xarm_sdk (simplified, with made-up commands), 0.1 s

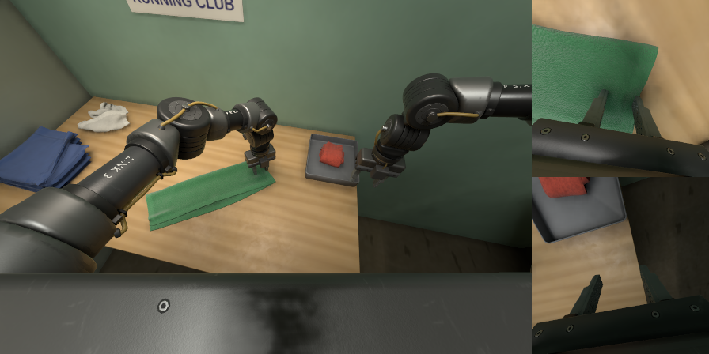R 440 -312 1013, 0 0 -100, -26 -97 0, 60. L 582 21 869, 0 0 -100, 40 -92 0, 40. Base. Head 0 57. Camera 119 0 1534, 54 0 -84, 0 -100 0
right.set_servo_cartesian([440.0, -311.8, 1012.7, -179.9, -0.2, -15.1])
right.set_gripper_position(463)
left.set_servo_cartesian([582.0, 21.0, 868.7, -179.9, -0.3, 23.6])
left.set_gripper_position(306)
base.move(0.0, 0.0, 0.0)
head.move(-0.1, 57.3)

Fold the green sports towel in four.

right.set_servo_cartesian([440.6, -311.8, 1012.6, -179.9, -0.1, -15.1])
left.set_servo_cartesian([581.3, 23.0, 865.5, -180.1, 0.4, 23.6])
left.set_gripper_position(275)
